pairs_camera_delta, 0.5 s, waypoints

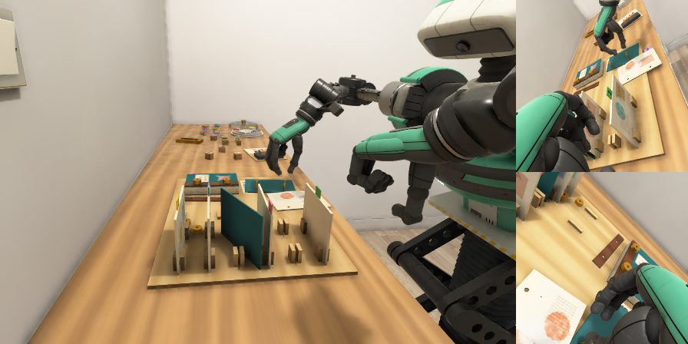R 70 -8 809, -3 94 33, -96 6 -26, 19, tips 15 30 124, 23 64 125, 7 64 125, -10 40 66, -22 39 59. L 165 45 416, -12 85 51, 42 51 -75, 23, tips 16 -20 107, 17 -72 107, 6 -44 74, -10 -40 66, -21 -39 60. Base. Camera 330, 3 -95 -32

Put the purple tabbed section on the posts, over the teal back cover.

R: position x=+0 y=+0 z=+0 rotation rx=-2.1 ry=+58.5 rz=+19.7 grip=+1 thumb thumb_x=+0 thumb_y=-1 thumb_z=+0 index index_x=+1 index_y=+0 index_z=+0 middle middle_x=+0 middle_y=-1 middle_z=-1 ring ring_x=+1 ring_y=+0 ring_z=+0 little little_x=+0 little_y=+0 little_z=+0 | L: position x=-47 y=-47 z=+98 rotation rx=-2.2 ry=-19.9 rz=-9.4 grip=-1 thumb thumb_x=+0 thumb_y=-2 thumb_z=+0 index index_x=-1 index_y=+0 index_z=+0 middle middle_x=+0 middle_y=+0 middle_z=+0 ring ring_x=+0 ring_y=+1 ring_z=+0 little little_x=+0 little_y=+0 little_z=+1 | base forward=+0 left=+1 turn_left=+0.0
